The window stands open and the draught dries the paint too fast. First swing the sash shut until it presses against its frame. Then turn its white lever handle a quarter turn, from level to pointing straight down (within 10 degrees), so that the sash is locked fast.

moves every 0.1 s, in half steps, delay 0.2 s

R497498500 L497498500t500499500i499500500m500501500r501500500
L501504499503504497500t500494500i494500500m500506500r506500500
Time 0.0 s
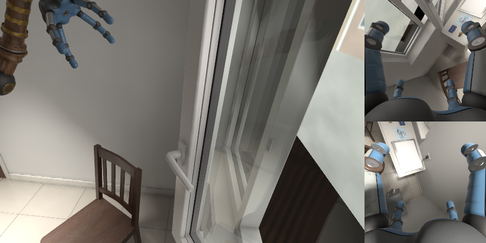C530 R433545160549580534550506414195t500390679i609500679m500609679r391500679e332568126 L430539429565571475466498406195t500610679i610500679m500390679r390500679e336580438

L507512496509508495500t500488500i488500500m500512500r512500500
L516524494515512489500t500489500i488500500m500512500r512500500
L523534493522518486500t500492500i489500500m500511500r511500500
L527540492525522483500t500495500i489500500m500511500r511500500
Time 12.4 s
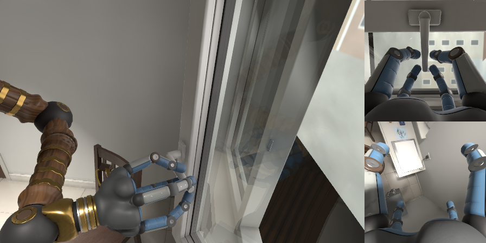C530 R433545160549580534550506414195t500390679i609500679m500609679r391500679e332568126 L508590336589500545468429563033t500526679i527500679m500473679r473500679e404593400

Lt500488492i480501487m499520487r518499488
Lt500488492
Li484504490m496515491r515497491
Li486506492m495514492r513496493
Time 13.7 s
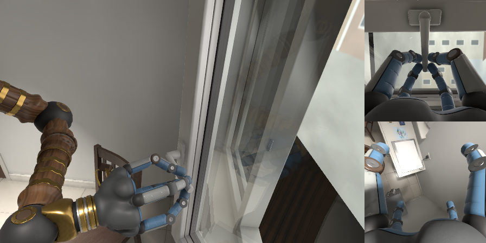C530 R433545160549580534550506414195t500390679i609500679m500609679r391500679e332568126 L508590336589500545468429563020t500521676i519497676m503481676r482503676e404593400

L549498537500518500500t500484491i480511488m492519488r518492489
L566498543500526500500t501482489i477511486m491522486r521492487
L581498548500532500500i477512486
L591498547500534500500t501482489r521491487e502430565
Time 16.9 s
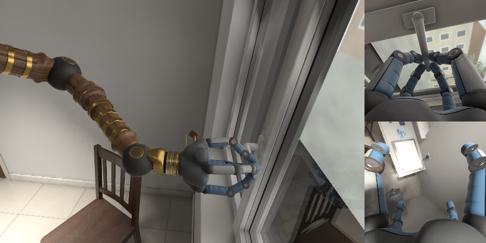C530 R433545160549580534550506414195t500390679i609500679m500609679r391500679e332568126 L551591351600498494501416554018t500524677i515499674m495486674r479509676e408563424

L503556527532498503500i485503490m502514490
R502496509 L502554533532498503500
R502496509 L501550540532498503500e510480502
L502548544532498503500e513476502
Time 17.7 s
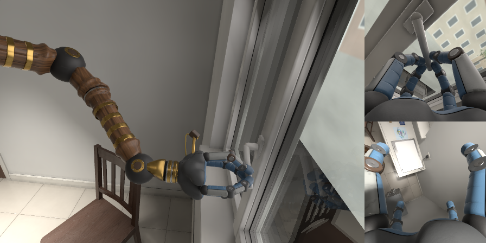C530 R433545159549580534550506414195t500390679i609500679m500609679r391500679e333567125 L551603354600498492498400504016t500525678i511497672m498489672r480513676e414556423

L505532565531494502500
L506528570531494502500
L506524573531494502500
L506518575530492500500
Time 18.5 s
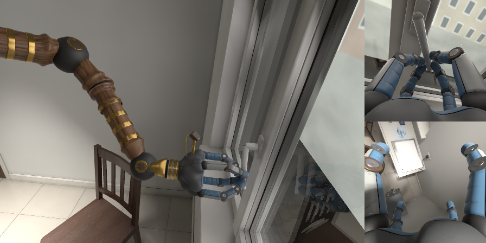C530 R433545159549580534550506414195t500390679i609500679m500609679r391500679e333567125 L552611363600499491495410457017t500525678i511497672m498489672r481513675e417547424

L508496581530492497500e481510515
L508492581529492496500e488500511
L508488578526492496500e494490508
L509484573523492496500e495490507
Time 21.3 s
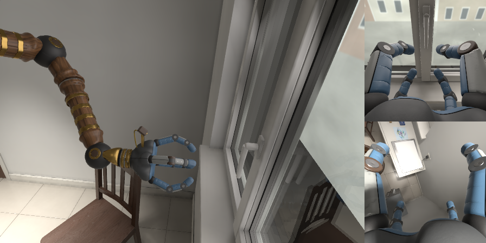C530 R433545160549580534550506414195t500390679i609500679m500609679r391500679e332568126 L515613377600500494496429429074t500548679i547500679m500453679r453500678e387552443

L497498500
hold
hold
hold
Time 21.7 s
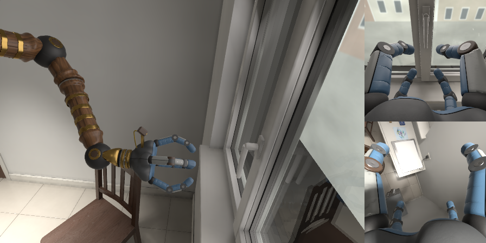C530 R434545160549580534550506414195t500390679i609500679m500609679r391500679e332568126 L515613377600500494496429429074t500548679i547500679m500453679r453500678e387552443

L499498499
hold
hold
hold
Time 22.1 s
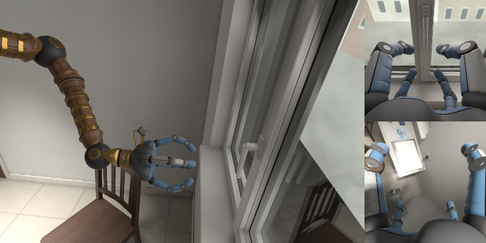C530 R433545160549580534550506414195t500390679i609500679m500609679r391500679e332568126 L515613376600500494495429429074t500548679i547500679m500453679r453500678e387552443

hold
hold
hold
hold
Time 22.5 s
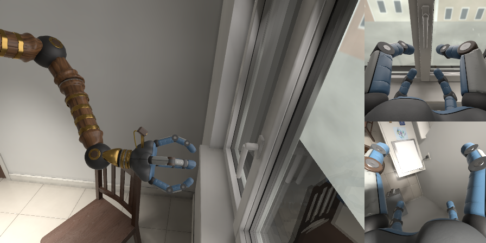C530 R433545160549580534550506414195t500390679i609500679m500609679r391500679e332568126 L515613376600500494495429429074t500548679i547500679m500453679r453500678e387552443

hold
hold
hold
hold
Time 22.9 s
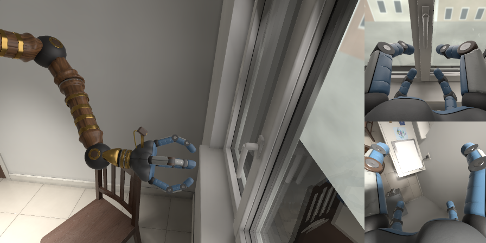C530 R433545160549580534550506414195t500390679i609500679m500609679r391500679e332568126 L515613376600500494495429429074t500548679i547500679m500453679r453500678e387552443

done
